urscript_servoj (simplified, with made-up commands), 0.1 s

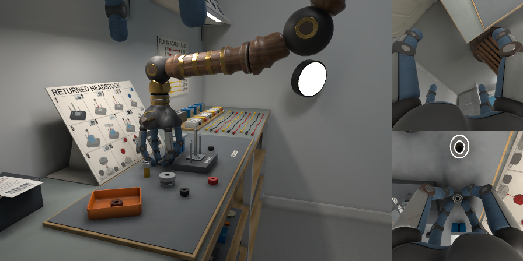R joints 7 17 10 67 -3 -83 37, 642 -377 30, 0 0 -100, 61 -79 0, 34, tips 0 -27 179, 27 0 179, 0 27 179, -27 0 179. L joints -66 62 96 120 -63 -99 37, 558 205 368, 0 0 -100, 0 -100 0, 195, tips 0 110 179, 110 0 179, 0 -110 179, -110 0 179. Torso joints 681. Base. Camera 412 435 322, 14 -96 -23, -99 -15 0
right: servoj([0.1206, 0.2969, 0.1662, 1.1647, -0.0482, -1.4563, 0.6394])
right: rq_move(211)
right: set_thumb([0.000, -0.027, 0.179])
right: set_index([0.027, 0.000, 0.179])
right: set_middle([0.000, 0.027, 0.179])
right: set_ring([-0.027, 0.000, 0.179])
left: servoj([-1.1478, 1.0851, 1.6702, 2.0938, -1.0985, -1.7269, 0.6386])
left: rq_move(0)
left: set_thumb([0.000, 0.110, 0.179])
left: set_index([0.110, 0.000, 0.179])
left: set_middle([0.000, -0.110, 0.179])
left: set_ring([-0.110, 0.000, 0.179])
set_torso([0.681])
set_base([0.000, 0.000, 0.0000])

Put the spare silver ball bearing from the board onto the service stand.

right: rq_move(221)
right: set_thumb([0.000, -0.023, 0.179])
right: set_index([0.022, 0.000, 0.179])
right: set_middle([0.000, 0.022, 0.179])
right: set_ring([-0.022, 0.000, 0.179])
set_base([0.000, 0.000, -0.0003])
